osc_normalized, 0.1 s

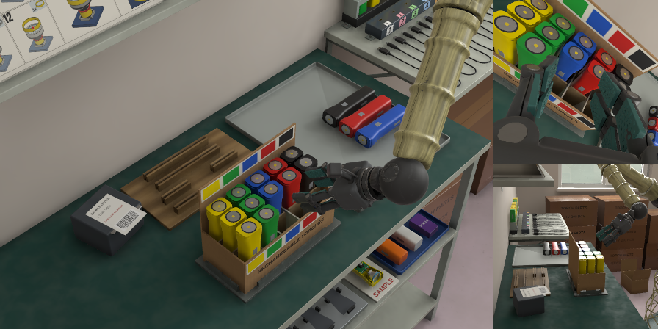R 756 -78 1023, 76 -30 -58, -21 -95 21, 53. Base. Camera 601 983 2108, 19 -70 -69, -97 -26 -1

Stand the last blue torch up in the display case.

[-0.079, -0.152, -0.006, -0.025, 0.109, 0.078, 0.05, 0.000, 0.000, 0.000]
